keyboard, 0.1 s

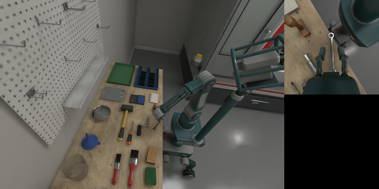R 249 881 609, 31 84 44, 82 0 -57, 32. Base. Camera 1857, 7 72 69, 99 -10 0

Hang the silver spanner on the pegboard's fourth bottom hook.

> f4
